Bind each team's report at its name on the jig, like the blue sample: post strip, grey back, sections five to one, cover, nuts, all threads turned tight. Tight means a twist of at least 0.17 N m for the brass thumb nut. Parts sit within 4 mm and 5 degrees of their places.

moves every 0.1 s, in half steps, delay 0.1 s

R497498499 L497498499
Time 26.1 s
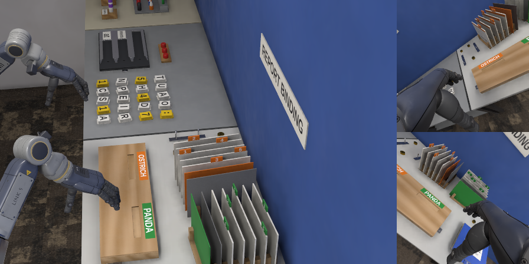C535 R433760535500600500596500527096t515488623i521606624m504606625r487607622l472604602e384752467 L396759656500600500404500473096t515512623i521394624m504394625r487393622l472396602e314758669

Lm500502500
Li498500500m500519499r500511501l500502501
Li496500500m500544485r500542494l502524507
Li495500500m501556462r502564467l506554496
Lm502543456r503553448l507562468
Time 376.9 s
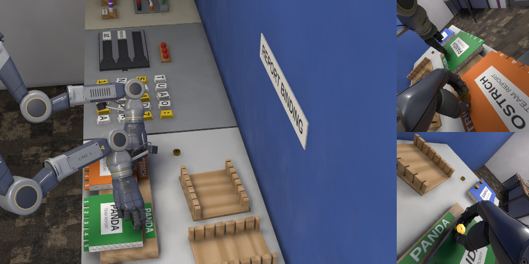C535 R456802564500600500530499404017t515531624i524564626m507564625r490543556l478542551e388753536 L447802629501600500505500600017t516468624i524437625m506437625r490457556l478458551e377749632

R499498498500584500500m499495498 L499498498501586502500t498487496i499506498m500505498
R499498498500552500500t502509497 L497498499501554502500t498488496
R499498498500518500500t502510497 L496498502499520503500t497490497i499504499m500503499
Rt502512496i499493498m500493497 Lt497489497i499506499m500505499
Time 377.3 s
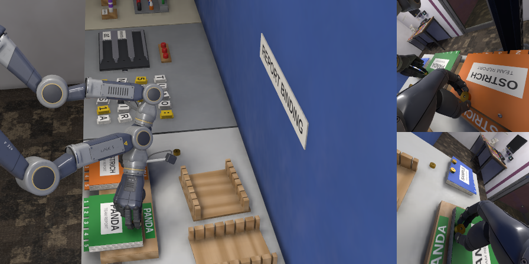C535 R456802564500600499481499402018t515531624i524564625m506564625r490543556l478542551e398746547 L447802629501600500552499586017t516468624i524436625m507436625r490457556l478458551e390739638

Rt502514496i499492498 Lt498487496i498507498m500506498
Rt502515495m500493497
Rt502516495i499491497m500492497 Lt499489497i499506498
R498496496 Lt499492498i499504499m500504499
Lt499491497m499505498
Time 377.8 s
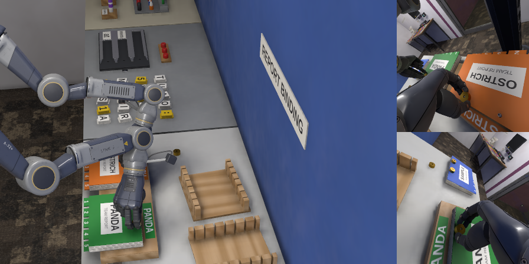C535 R456802564500600499481499402017t515531624i524563625m506563625r490543556l478542551e398746547 L447802629500600500552500585017t515468624i524437625m507436625r490457556l478458551e391739638

Rt501515496i498493498m500493498 Li499505498
Rt502517495i498492498
Rt502519494m500492497 Lt500489497i499506498m500506498
Rt501513496i499494498m500494498 Lt501484495i499508498m500508497
Rt501507498i499497499m500497499 Lt500492498i499504499m500504499
R497496499500498500500t500500501i500500499m499500500 L497498499500498500500t500501500i500500499m499500500
R497496499500492500500t500499500i500502500m500501500 L497498499500492500500t500502500i500498500m500498500
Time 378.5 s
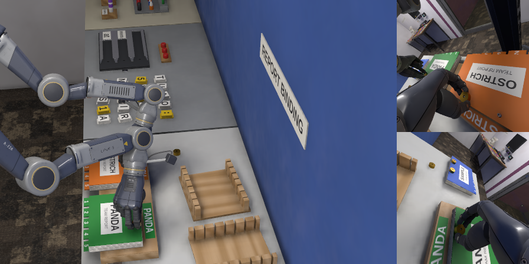C535 R456802564500600499481499402018t515530624i524563625m506563625r490543556l478542551e398746547 L447802629500600500552500585017t515468624i524436625m506436625r490457556l478458551e391738638

R497496499500484500500t500498500i500503500m500503500 L496498502500484500500t500503500i500497500m500497500
R496498500500460500500t500497499i500504500m500504499e484514472 L496496502499460498500t500504500i500496500m500496500e473526482
R494498501500424500500t500497499 L496496500500424500500t500503500
R494496501500400500500m500503500 L494496501500400500500m500499500
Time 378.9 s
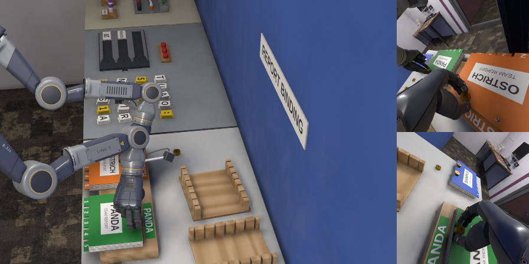C535 R457801564500600499497499400023t515527624i524566625m506566625r490543556l478542551e396748543 L447802629500600499538500593024t514471624i524433625m505432625r490457556l478458551e387742636

R496494500500392500500i500501500r500498504l501498502e431534431 L496494500500392500500t500502500i500501500r500501502l500501502
R497494499500392500500r500499503l500499503 L496494500500392500500i500500501m501500500r500503504l501502503
R499496498500392500500t500499501r500498507l501498506 L497496499500392500500r500502506l501502506e405536469
R499496498500394500500i500501501r500500504l500499504 L500496500500396500500r500501504l500501503
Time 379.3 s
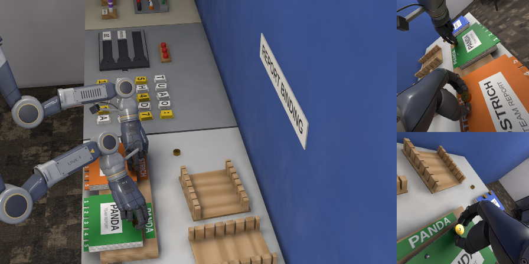C535 R456800564500600500568500427028t515525624i524568625m506569625r490542558l478540553e380756529 L446801629500600500461500592027t514474624i524432625m506431625r490458558l478459553e369753628

R499498498500398500500r500499503e428512466 L502498499500400500500t501501500r500500502
R499500498500402500500r500500502l500500502 L499500498500402500500r500500502l500500502
R500500496500406500500e479490452 L499498498500406500500r500499503e440510491
R500502496500410500500r500500502 L499498498499410498500r500500502e460498473
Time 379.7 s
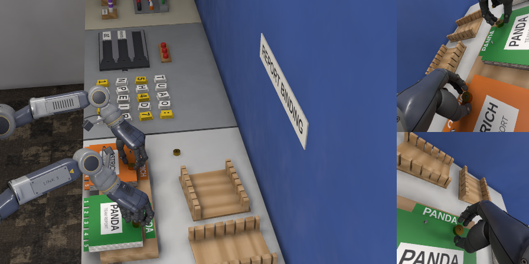C535 R456800564500600500600500496029t515524625i524569626m506569625r490541563l478539557e364759521 L446801629500600500408500539029t515475624i524431626m506431625r490459562l478460556e349759626

R500502496500410500500r500500502l500500502 L498500496500408500500r500500502l501500502
R500500496501406502500 L497500495500406500500
R500498496501404502500r500499501 L498500496500406500500r500500502
R501498497501404502500r500499501l501500500 L498500496499404503500r500501501
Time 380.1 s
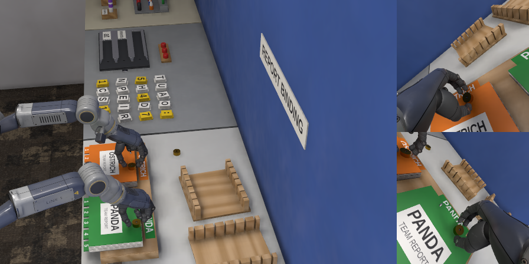C535 R456800564500600499579500561029t515524625i524569626m506569625r490541565l478539559e371751506 L447800629501600500404501471029t515475624i524431626m506431625r490459565l479460559e343757618

R501498502499402503500 L497500499499400503500
R502496504501396502500 L498500501501394502500
R500494504501392502500 L500498500501392502500
R500494504502392499500 L501494502500392500500
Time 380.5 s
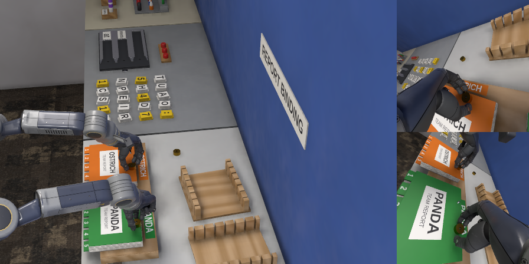C535 R456801563500600498517502599029t515524625i524569626m506569625r490540566l479539559e389738501 L446801628500600499449500414029t515475624i524431626m506431625r490460566l479460559e353747603

R499496503502392499500e599446572 L501496502500392500500e620426495
R498504501500392500500 L498504501498390501500
R498504501500412500500 L498504501500412500500
R496500502500454500500 L498500505501456502500
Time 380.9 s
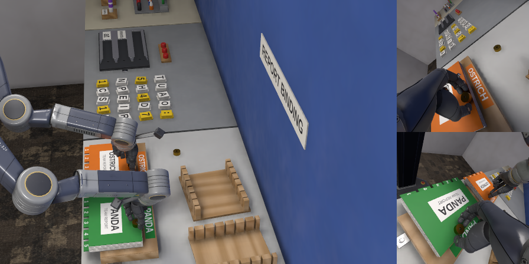C535 R457801563500600499439501580029t515524625i524569626m506569625r490540566l479539559e409728516 L447801628501600499528499404029t515475624i524431626m506431625r490460566l479460559e377732602

R496498500 L495498503500488500500
hold
hold
hold
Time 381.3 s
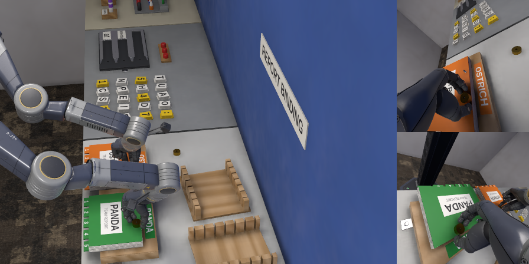C535 R457801563500600500425501566029t515524625i524569626m506569625r490540566l479539559e413726522 L447802628500600500547500411029t515475624i524432626m506431625r490460566l479460559e383729605

hold
R498502505
hold
hold
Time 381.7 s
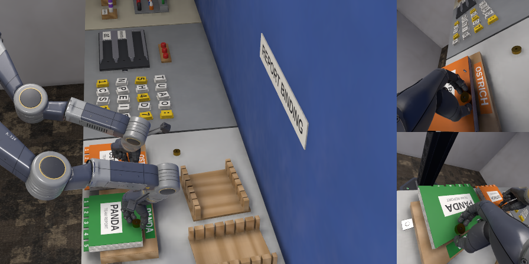C535 R457802563500600500425501566029t515524625i524569626m506569625r490540566l479539559e413726523 L447802628500600500546500411029t515475624i524432626m506431625r490460566l479460559e383729605

hold
R496498502500502500500t500506500i500493500m500495500 L496498500500502500500t500496500i500506500m500505500
R496498502500506500500
R496498502500506500500t500506500m500495500 L499496503500504500500m500506500
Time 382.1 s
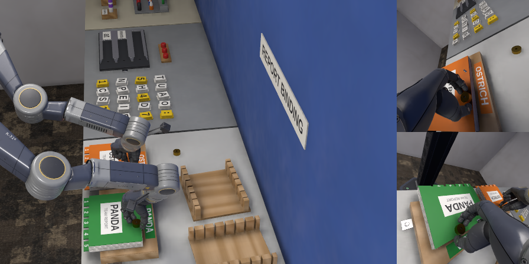C535 R457802563500600500425501566028t515525625i524568626m506568625r490540566l479539559e413726522 L447802628500600500546500411028t515475624i524432626m506432626r490460566l479460559e383729605

R496496502500510500500t500504499i500497499m500498499 L499496503500510500500t500497501i500501500
R496496502500540500500t501511497i499494498m500495498r500500498l500500498 L496498502499540498500t500498500i499504499m500502499
R496496502500574500500t501515495i499492497m500494497r500500497e450528429 L496498500499574498500t501487496i499508497m500507496r500499498l500500498e420544468
R496496500502590499500t502513496m500495498l501500497 L496496500500590500500t502479492i498512496m500510495r500500497
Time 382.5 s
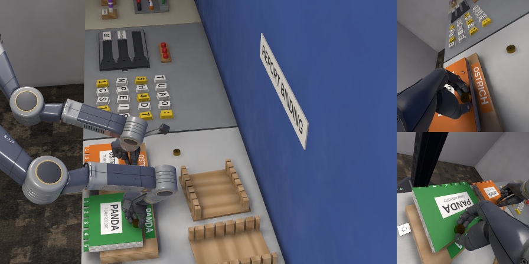C535 R457802564500600499436501577019t515530624i524563626m506564625r490540566l479539559e409728518 L447802628500600500533500406020t515471625i524436626m506436626r490460566l479460559e378732603

R496496500502592499500t502513496i499492497m500494498r500500497 L496496500500590500500t501482494i498510497m500509496l501500497
R496496502500592500500r500500497l501500498e422538449 L496496502500590500500t501481494i498512497m499510497r500500497
R497496504497592499500t503513496i498491497m500493497l500500498 L497496504500592500500t500482494m499510496r500500497l501499498
R497496504499592498500i498491498r500500497l500500498 L497496504499592498500t500483494l500500498e431544531
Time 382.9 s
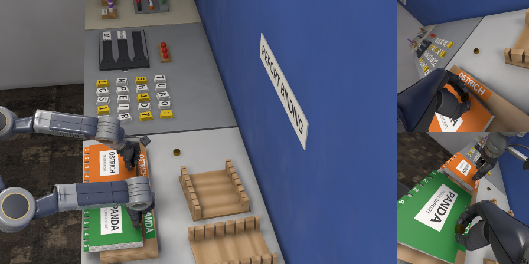C535 R456802563500600500499500600017t514531624i525563625m506564625r490540562l479540556e393736503 L447802628500600499467499406017t516469624i524438626m506437625r490460563l479460556e358744601

R496496502502592499500 L496498502499590498500t500485495i498509497m500507497r500500497l500500498
R496496502502590499500t502514496m499494498r500500497l500501498 L496496502502590499500t500489497i499507498m500505498l500500498
R498496501500590500500 L496498502502592499500t500491498i499506498m500504499r500499497l500499498
R496496502500592500500t502512497i498492498r500501498l500501498 L497498504499592498500t499492498i499505498l500499498
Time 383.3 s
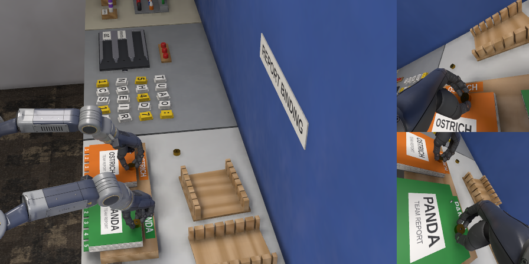C535 R456802564500600500563500578017t515531624i524563626m506563625r491540559l479540554e377745500 L447801628500600500414500448017t516470624i524438626m506438625r490460560l479460554e345753610

R497498499500594500500t503510498i498493498m500495499l500501498 L497498504499590498500t499493498m501503499r500499498l500499498
R497498499500592500500t503509498i498494498m500496499 L497498504500590500500t499494499i499503499m501502499r500499499
R498498501497592499500t503507498i499495498m501498499r499501499l500501499 L497498504498592501500t499495499r499498500e546500517
R496498502497592499500t502505498i499496498r499502500l500500501 L497498504498592501500t499494498l500500501
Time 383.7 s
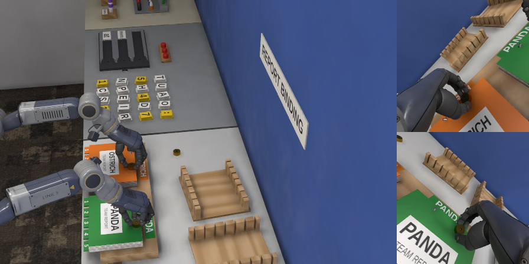C535 R456801564500600501598500520017t515530625i524563626m506563625r491541557l478541551e364757515 L447801628500600501401500514018t515471624i524438625m506437626r490459557l478459552e345759624

R496498502498592501500t502504499i500497499m500499500r499501501e549500536 L499498503498592501500
R496498502498594501500r500500502l501499503 L497498504498592501500t499495499r500500501
R499498503498594501500t502508498i499494499m500496499r500500502 L497496504498592501500t499493499i499505499
R497498504498592501500t502513497i498492498m500494498l500500501 L497496504500592500500t499489497i499507498m499505498r500500499e594464519
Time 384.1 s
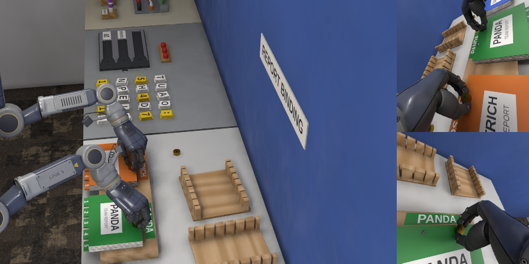C535 R456801564500600501588500453019t515530624i524563626m506564626r490542558l478541553e372758525 L447802628500600500433500574019t516471624i524438626m507437625r490458558l478459552e359756625

R496498502498592501500i498493498r500501498l500501499 L497498504500592500500l501500499
R496498502500592500500t503510497i499494498m500496498l500501498 L497498504498592501500t499492497i499506498m500504498r500499498
R496498502500592500500t503507498i499495498m500497498e568464558 L497496504499592503500t499493498i499505499m500502499
R497498499500592500500t502505499i499496499m500498499 L499496503501592502500
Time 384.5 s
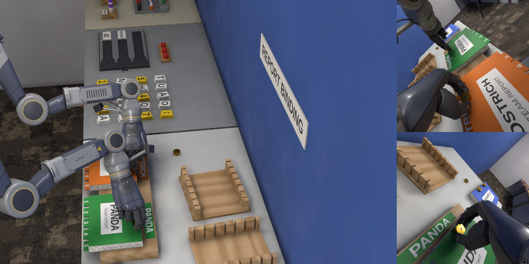C535 R456802564500600500537500407017t515531624i524563626m506563626r490542558l478542553e388753536 L447802628501600500495500600018t516471624i524438626m506438625r490458557l479459552e377749631

R499498498500584500500t502504499r500500501l500499501 L498498501501584502500t498489497i499506498m500504499
R497498499500552500500t503508498i499494499m500496499 L496496502501552502500t497488497i499508498
R497498499500518500500t503510497i499494498m499495498r499500500l501500500 L496496502501520502500l500499500
Rt503509498r500501499l500501499 Lt496489497r500500499
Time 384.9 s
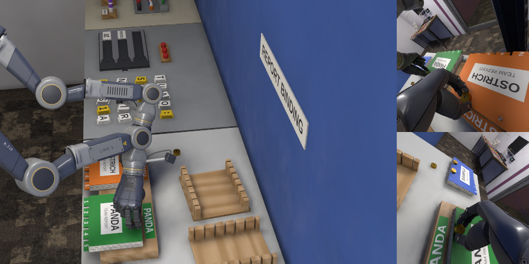C535 R456802564500600499481499402018t515530624i524563626m507564626r490542558l478541553e398746546 L447802628501600499549500587018t517470624i524438626m506438625r490457557l479459551e390740637

Rt503508498r500501498 Lt496490498i499507498m500503499
Rt502506499i499496499m500497499r500500499 Lt497493498i499504498m500502499
Rt501502500i500499500m500499500r500499500 L497498504501498502500t499498500i500501500m500501500
R497498499500496500500t500499500i500501500m500501500r500499501l501499501 L497498504501494502500t501501500i500499500m500499500r500500501
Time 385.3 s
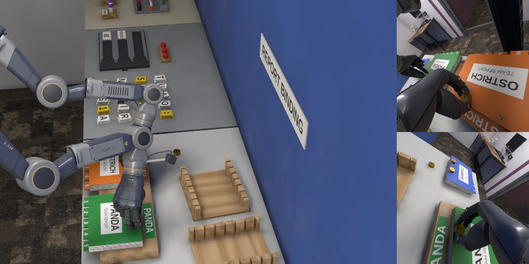C535 R456802564500600499480500402018t515530624i525563626m506564625r490543557l478542552e398746547 L447802628501600499551500586018t517471624i524438626m506438625r490457556l478458551e390739637

R497498499500488500500t500498500i500502500m500503500 L495498504501486502500t500502500i500498500m500498500
R496498500500474500500t500497500i500503500m500504500 L495498504501474502500t500503500i500497500m500497500
R496498502500442500500t500496500i500504500m500505500 L495496503500444500500t500504500i500496500m500496500
R496496502500412500500i500504500m500503500e453532440 L495496503500412500500t499502500i499494500m500495500r500502503l500501501e438548464
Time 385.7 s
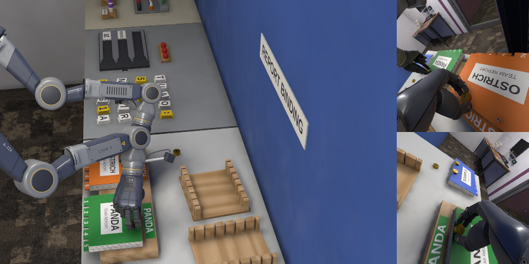C535 R456801564500600500490500400023t515528624i525565626m506566625r490542558l478541553e396747545 L447802629500600500541500591023t517473624i525435626m506435626r490457557l478458551e388741636

R496494500500398500500i499504500r500498503l500499503 L495496503500396500500i499496500r500501504l501503503
R495494498502396499500i499502500r500497504l500499504 L496494500500392500500t498500500i499498500m500498500r500500504l501503504
R497496499500396500500r500499506l500499503e420526441 L497494499500394500500r500500504l500502505
R499496498500396500500 L498494501500394500500i500501500r500500503
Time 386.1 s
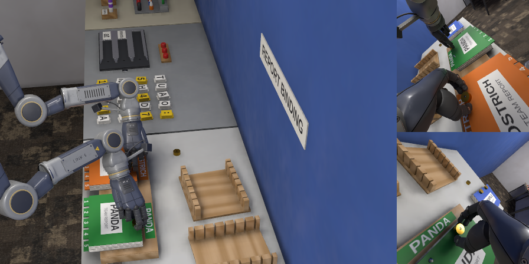C535 R456801564500600500558500419029t514525624i524570626m506569625r490540560l478540555e383755531 L447801629501600500470500595030t516475625i524430626m506431626r490458561l479460554e371752628

R501498497500398500500i500499500r500501503l500500502e419518462 L500496500500396500500l500500503e408526480
R499500498499400498500r500500502 L499498498500398500500r500500502
R499500498499402498500r500500502e457500461 L499500498498402501500l501500502
R498500496500406500500l501500502 L499500498499404498500e452500474
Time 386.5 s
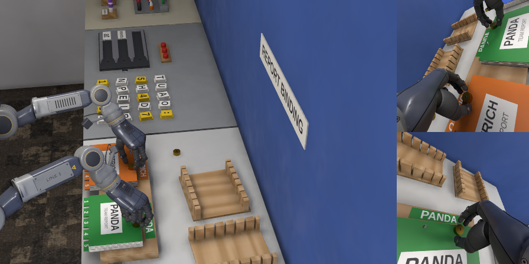C535 R456800564500600500599500483029t514525624i524569626m506569625r490540565l478540557e366759523 L446800629500600500411500546029t515475625i524431626m506431626r490458564l478461558e351758624

R499500494500410500500 L498500496500406500500r500501501
R500500496501410502500 L497500495500408500500
R500500496501408502500l500499501 L498500496500406500500
R501498497501406502500 L498500496499404503500r500501501
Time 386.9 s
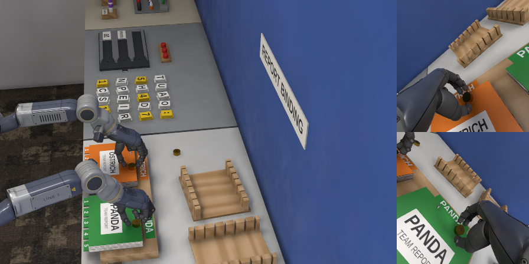C535 R456800564500600499586500550029t514525624i524569626m506569625r490540566l479540559e368753508 L446800629501600500403501477029t515475625i524431626m506431626r490459565l479461559e343757617

R502496499501406502500 L498500496499402503500
R503496501501402502500 L499498498501400502500
R502496504500400500500 L500498500501398502500
R500494504502398499500 L501496502500396500500
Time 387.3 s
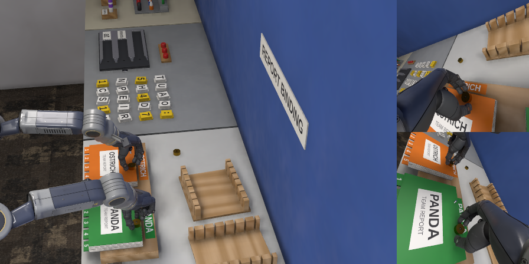C535 R456801563500600499532501595029t514525624i524569626m506569625r490540566l478539560e385740500 L446801628500600499443500418029t515475625i524431626m506431626r490460566l479461559e352747602

R500496504502396499500 L499496503500394500500e613432490
R499500503500394500500 L499502503500392500500
R498506501500402500500 L498506501500400500500
R496504502500440500500 L497502504500438500500
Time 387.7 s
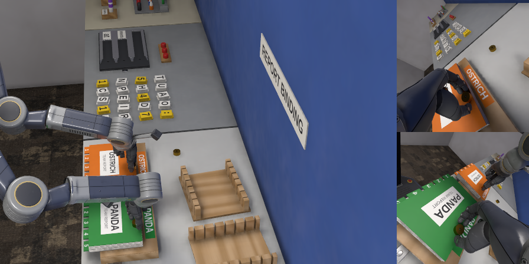C535 R456801563500600500456501590029t514525624i524569626m506569625r490540566l478539560e404731511 L447801628501600500519499402029t515475625i524431626m506431626r490460566l479461559e374733599

R496498502500478500500 L497498504500478500500
hold
hold
hold
